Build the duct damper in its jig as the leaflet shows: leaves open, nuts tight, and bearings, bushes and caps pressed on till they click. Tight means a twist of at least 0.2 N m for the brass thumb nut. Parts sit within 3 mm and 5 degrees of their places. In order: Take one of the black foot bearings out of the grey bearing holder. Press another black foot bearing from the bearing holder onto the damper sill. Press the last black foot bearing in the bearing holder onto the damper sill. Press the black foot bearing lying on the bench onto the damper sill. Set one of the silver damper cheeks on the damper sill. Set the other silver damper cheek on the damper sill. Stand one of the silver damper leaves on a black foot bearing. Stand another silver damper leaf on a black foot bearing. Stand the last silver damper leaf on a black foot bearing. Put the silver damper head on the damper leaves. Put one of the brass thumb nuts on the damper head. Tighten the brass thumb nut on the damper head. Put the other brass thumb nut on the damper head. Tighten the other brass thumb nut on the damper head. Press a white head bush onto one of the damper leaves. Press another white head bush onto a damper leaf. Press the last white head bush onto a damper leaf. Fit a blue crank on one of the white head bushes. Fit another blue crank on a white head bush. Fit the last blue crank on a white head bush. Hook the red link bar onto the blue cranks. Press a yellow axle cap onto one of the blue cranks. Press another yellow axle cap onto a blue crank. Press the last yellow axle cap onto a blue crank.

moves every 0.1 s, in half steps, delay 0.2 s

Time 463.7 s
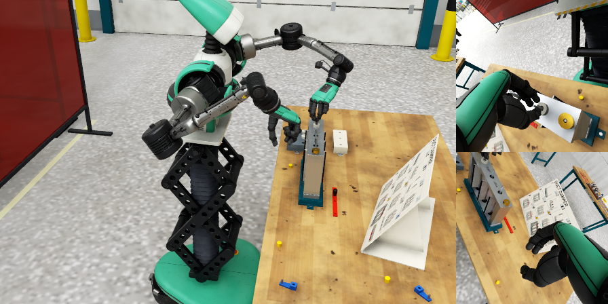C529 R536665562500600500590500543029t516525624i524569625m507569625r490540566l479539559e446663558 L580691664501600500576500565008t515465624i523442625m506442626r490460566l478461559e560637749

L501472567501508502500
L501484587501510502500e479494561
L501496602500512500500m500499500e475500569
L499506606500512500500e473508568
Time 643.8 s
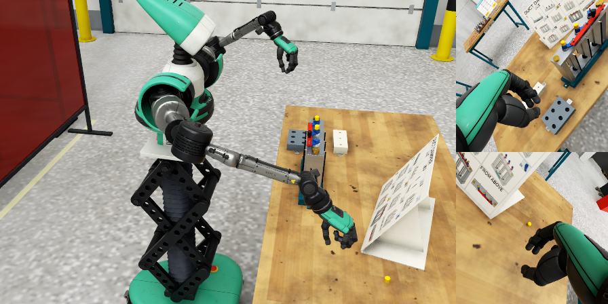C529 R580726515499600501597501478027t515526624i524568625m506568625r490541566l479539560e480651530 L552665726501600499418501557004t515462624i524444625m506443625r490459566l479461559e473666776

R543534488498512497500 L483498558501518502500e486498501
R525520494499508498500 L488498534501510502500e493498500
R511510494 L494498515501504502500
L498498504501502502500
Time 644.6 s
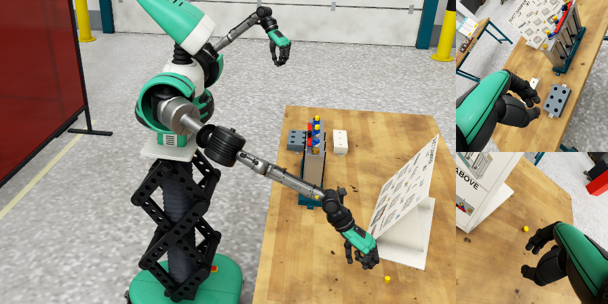C529 R593737512500600500594500466027t515526624i524568625m506568625r490541566l479539560e493658539 L547665743500600500430500571004t515462624i524444625m506443625r490459566l479461559e469668776

B514499501
B524498502
B530498503
B532498504
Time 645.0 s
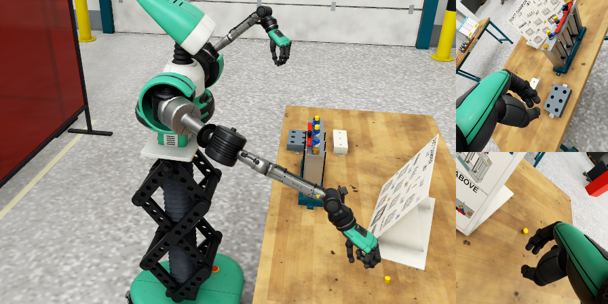C529 R596735512500600500594500466027t515526624i524568625m506568625r490541566l479539560e498658538 L549664743500600500429500571004t515462624i524444625m506443625r490459566l479461559e474668775

B531498503
B527499503
R494494502 B519499502
B510499501
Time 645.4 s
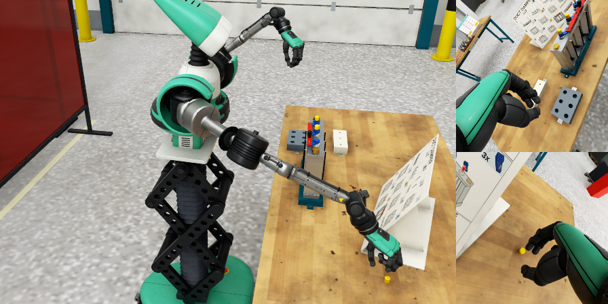C529 R612737509499600500594501467027t515526624i524568625m506568625r490541566l479539560e512658535 L563665740499600500429499570004t515462624i524444625m506443625r490459566l479461559e485668772

hold
hold
hold
hold
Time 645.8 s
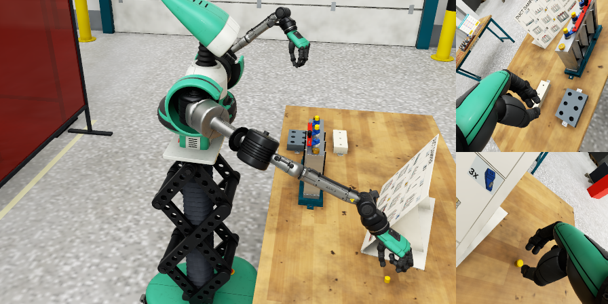C529 R615737509500600500594500467027t515526624i524568625m506568625r490541566l479539560e515658535 L566665739500600500428500570004t515462624i524444625m506443625r490459566l479461559e487668771

hold
hold
hold
hold
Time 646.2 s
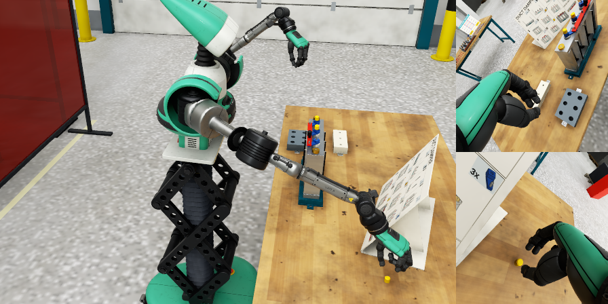C529 R615737509500600500594500467027t515526624i524568625m506568625r490541566l479539560e515658535 L566665739500600500428500570004t515462624i524444625m506443625r490459566l479461559e487668771

R498500501
R500506503
R500512503
R500516503
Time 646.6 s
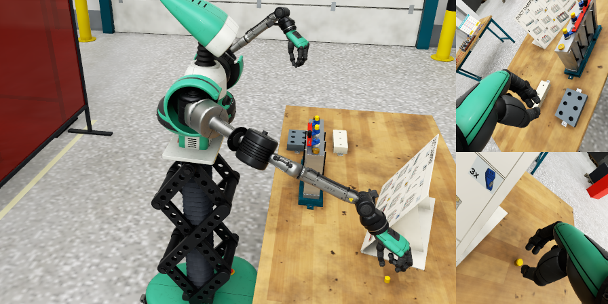C529 R615737510500600500594500467027t515526624i524568625m506568625r490541566l479539560e515659535 L566665739500600500428500570004t515462624i524444625m506443625r490459566l479461559e487668771

R500518503
R500518503
R498516501
R499512498
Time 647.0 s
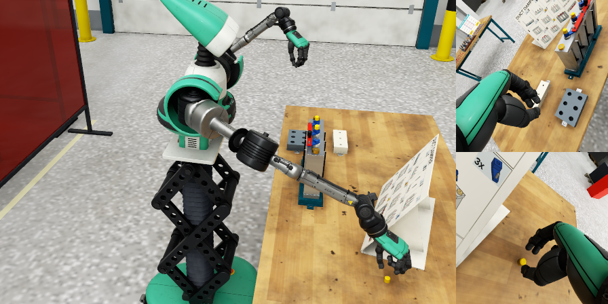C529 R615740510500600500594500467027t515526624i524568625m506568625r490541566l479539560e516661536 L566665739500600500428500570004t515462624i524444625m506443625r490459566l479461559e487668771

hold
R500502500
hold
hold
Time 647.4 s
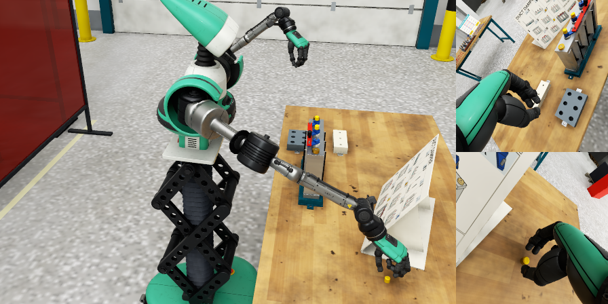C529 R615743510500600500594500467027t515526624i524568625m506568625r490541566l479539560e516662536 L566665739500600500428500570004t515462624i524444625m506443625r490459566l479461559e487668771

R500500500
R502502499
R500504497
R502506496
R502508496
R502510499
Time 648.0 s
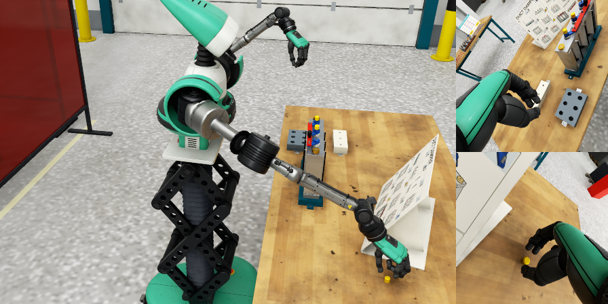C529 R615743510500600500594500467027t515526624i524568625m506568625r490541566l479539560e517663537 L566665739500600500428500570004t515462624i524444625m506443625r490459566l479461559e487668771

R500510497
R502510499
R500510500
R500510500
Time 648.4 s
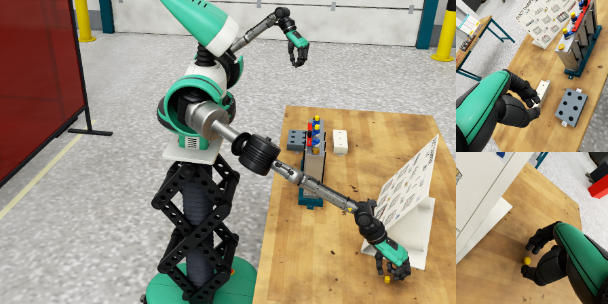C529 R616746509500600500594500467027t515526624i524568625m506568625r490541566l479539560e518665538 L566665739500600500428500570004t515462624i524444625m506443625r490459566l479461559e487668771

R499510498
R498510497
R499510496
R499510496
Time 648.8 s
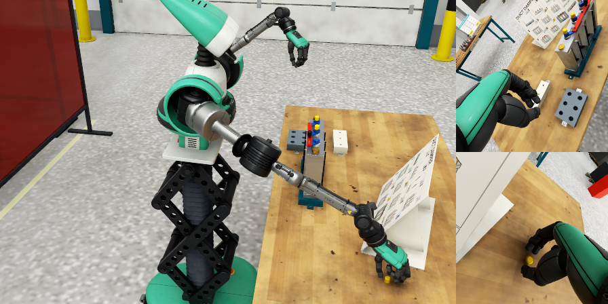C529 R615748509500600500594500467027t515526624i524568625m506568625r490541566l479539560e518667539 L566665739500600500428500570004t515462624i524444625m506443625r490459566l479461559e487668771

R500500500
hold
hold
hold
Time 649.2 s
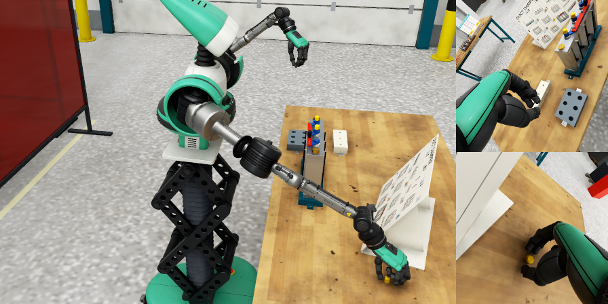C529 R615749509500600500594500467027t515526624i524567625m506568625r490541566l479539560e518668540 L566665740500600500428500570004t515462624i524444625m506443625r490459566l479461559e487668771

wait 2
Rt500502500
Rt500506500i500496500m500496500
hold
Rt500505500i500495500m500496500
Rt500504500i500495500m500496500
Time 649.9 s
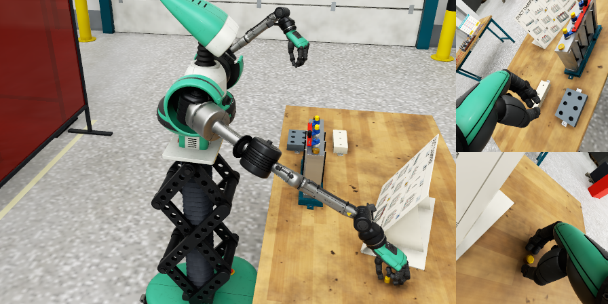C529 R615749509500600500594500467022t515529624i524566625m506566625r490541566l479539560e518668540 L566665739500600500428500570004t515462624i524444625m506443625r490459566l479461559e487668771

Rt500504500i500495500m500496500
Rt500504500i500495500m500496500
Rt500505500i500495500m500495500
Rt500500499i500494500m500501500
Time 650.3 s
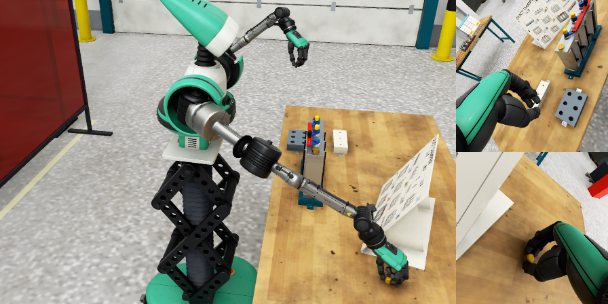C529 R615749509500600500594500467012t515534625i524560626m506561625r490541566l479539560e518668540 L566665739500600500428500570004t515462624i524444625m506443625r490459566l479461559e487668771

R500500500t500504498i500498499m500499499
Rt501510497i499497498m500497498r500500498l500501498
Rt501513496i499496498m499494498r500500497l501500497
Rt501510498i499496499m499495499l501500497
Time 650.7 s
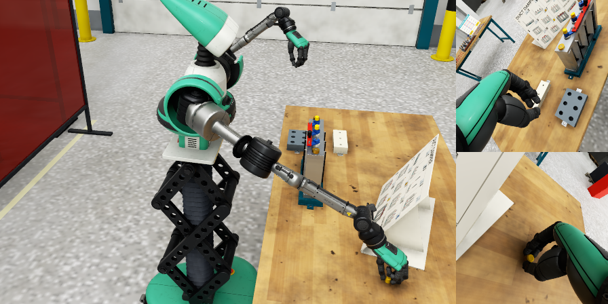C529 R615749509500600500594500467009t515535624i524557625m507561625r490541565l479539559e518668540 L566665739500600500428500570004t515462624i524444625m506443625r490459566l479461559e487668771

Rt501508498r500500497l501500497
Ri499496498r500500497
Rt501509497m500496498r500500497l500500498
Rr500500497l500500498
